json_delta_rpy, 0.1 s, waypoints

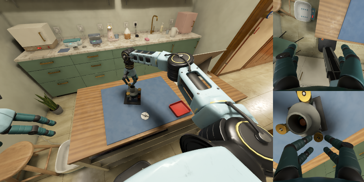R 614 -249 119, 0 0 -100, 74 68 0, 29, tips 19 -23 131, 19 23 131, -19 22 131, -19 -22 131. L 352 213 296, 0 0 -100, 0 -100 0, 112, tips 19 66 131, 19 -66 131, -19 -66 131, -19 66 131. Base. Head -28 47. Camera 125 -38 585, 60 -33 -73, -47 -88 0

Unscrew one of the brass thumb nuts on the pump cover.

{"right": {"position": {"x": -0.5, "y": -0.8, "z": -0.1}, "rotation": {"roll": 0.0, "pitch": 0.0, "yaw": -3.7}, "thumb": {"thumb_x": 0.0, "thumb_y": 0.4, "thumb_z": 0.0}, "index": {"index_x": 0.0, "index_y": -0.1, "index_z": 0.1}, "middle": {"middle_x": 0.0, "middle_y": 0.1, "middle_z": 0.1}, "ring": {"ring_x": 0.0, "ring_y": -0.2, "ring_z": -0.1}}, "left": {"position": {"x": 0.2, "y": 0.2, "z": -0.1}, "rotation": {"roll": 0.0, "pitch": -0.1, "yaw": 0.0}}, "base": {"forward": -0.3, "left": -0.4, "turn_left": 0.0}, "head": {"pan": 0.2, "tilt": 0.0}}
